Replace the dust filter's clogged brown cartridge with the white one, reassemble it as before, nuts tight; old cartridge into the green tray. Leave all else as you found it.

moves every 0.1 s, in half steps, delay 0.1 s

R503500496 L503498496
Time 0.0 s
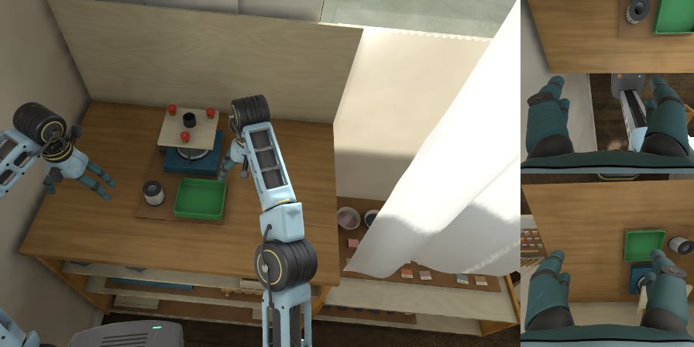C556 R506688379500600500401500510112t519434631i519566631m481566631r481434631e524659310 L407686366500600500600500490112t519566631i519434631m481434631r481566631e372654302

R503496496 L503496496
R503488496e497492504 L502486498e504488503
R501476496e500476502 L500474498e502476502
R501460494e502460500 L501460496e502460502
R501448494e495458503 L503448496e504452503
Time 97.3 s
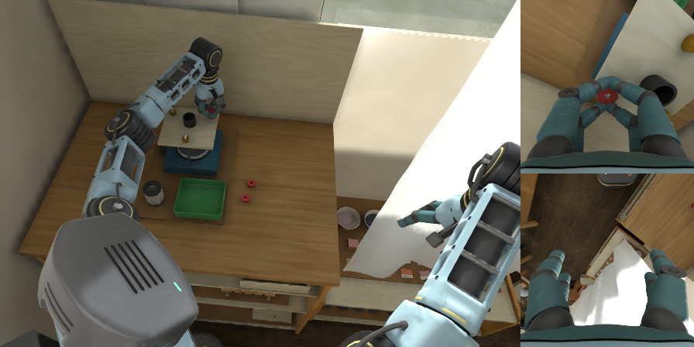C556 R589642312500600500450500586112t519434631i519566631m481566631r481434631e543614256 L476711455500600500414500448000t520505628i519498629m481496629r481501628e434668391

L499494496500348498500
L499494496500348498500
L499494494500348500500
L499494494500348500500r500475482e510502502
L499494494500348500500
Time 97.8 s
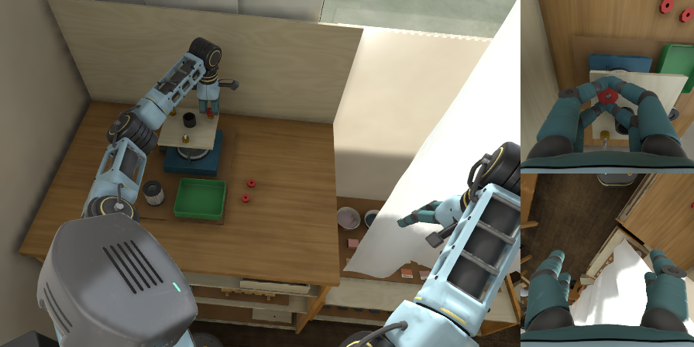C556 R588642312500600500450500586112t519434631i519566631m481566631r481434631e543614256 L476711455500600500508500400000t520505629i519498629m481496629r481501628e435670391

L499494496502348500500
L499494496502348500500
L501494496500348500500
L501494496500348500500
L501494496500348500500
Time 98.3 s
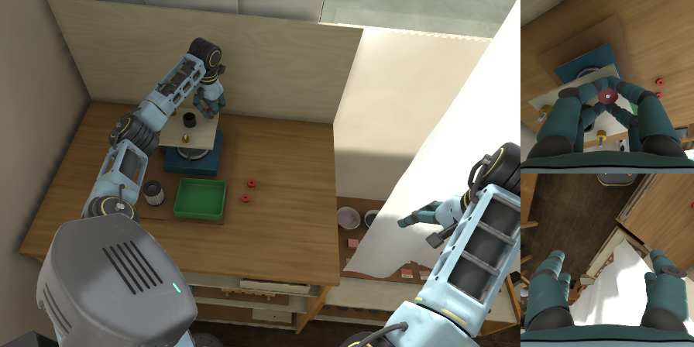C556 R588642312500600500450500586112t519434631i519566631m481566631r481434631e543614256 L476711455500600500593500463000t520505629i519498629m481496629r481501628e436671391

L501494496500348500500
L500494498500356500500e512504498
L498494498500396500500
hold
hold
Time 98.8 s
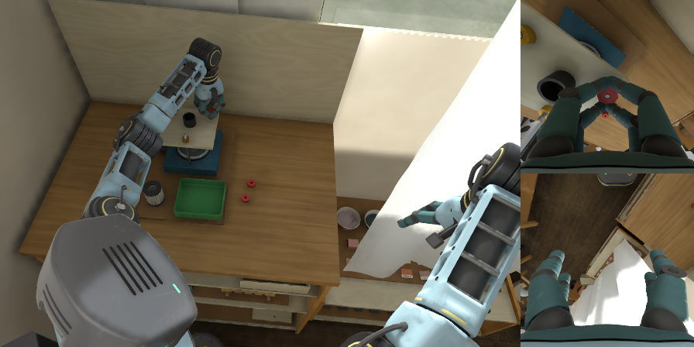C556 R589642312500600500450500586112t519434631i519566631m481566631r481434631e543614256 L476711455500600499585500552000t520505628i519498629m481495629r481500628e438673390

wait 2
Lt499483491r500476483
L500494498502504500500t499489494i500518487m500519488r500484489
L500494498502506500500t499501500i500501498m500503498r500501499
L498494498500514500500t499510503i500488502m500490502r500514503
L498494498500550500500t499512503i500486502m500488502r500516503
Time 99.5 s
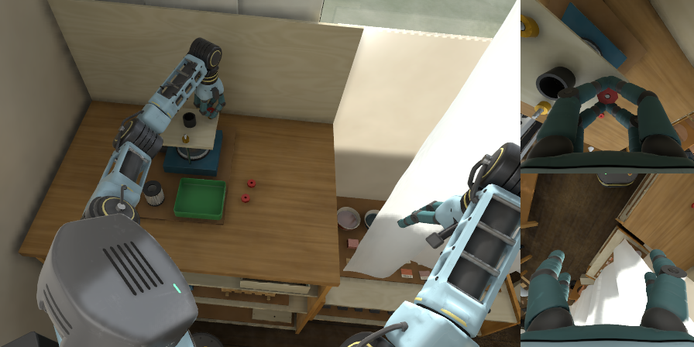C556 R588642312500600500450500586112t519434631i519566631m481566631r481434631e543614256 L476711455500600500581500559000t520505628i519497629m481495629r481501628e438673390

L498496498500592500500t499512502i500487502m500487502r500516503
L499498496500626500500t499505501i500491501m500490502r500512502
L499498496500642500500t499500500i500498500m500496500r500503500
L499498496500648500500i500501500m500501500r500499500
L499498496500650500500
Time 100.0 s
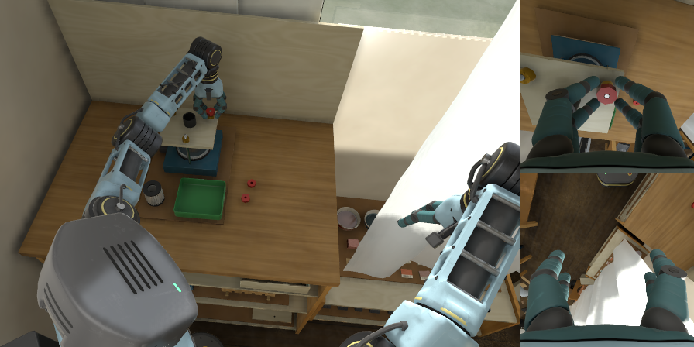C556 R589642312500600500450500586112t519434631i519566631m481566631r481434631e543614256 L476710455500600500600500509020t519518631i519482631m481481632r481519632e437672391

L499498496500650500500m500503500r500498500
L499498496500650498500
L499498496500650498500
L497498495500650500500
L499498496500650500500
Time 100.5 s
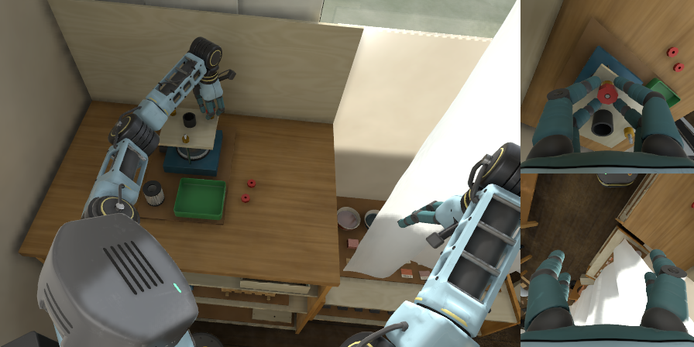C556 R589642312500600500450500586112t519434631i519566631m481566631r481434631e543614256 L476710455500600500544500410017t518516631i519483631m481484631r481517631e436670391

L499498496500650500500e498488502
L499498496500650500500
L499496496500650500500
L499496496500650500500
L499498496500650500500
